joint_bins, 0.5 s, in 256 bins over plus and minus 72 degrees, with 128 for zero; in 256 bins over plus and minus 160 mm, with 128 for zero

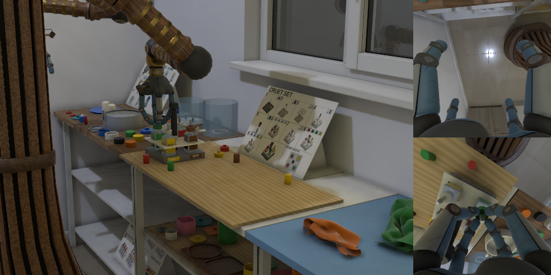R joints 22 48 -100 107 47 -94 13, 454 89 152, 0 0 -100, 28 96 0, 25, tips 0 -22 178, 22 0 179, 0 22 179, -22 1 179. L joints 20 68 101 131 -66 -96 -20, 110 655 309, 0 0 -100, 66 -75 0, 195, tips 0 110 179, 110 0 179, 0 -110 179, -110 0 179. Torso joints 560. Base. Camera -548 -2062 698, 48 84 -25, 87 -49 0

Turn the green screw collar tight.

125 140 121 129 137 137 80 30 128 128 129 128 128 128 128 128 129 127 129 128 128 128 128 128 128 128 128 255 128 128 128 128 128 128 128 128 128 128 128 128 128 128 128 128
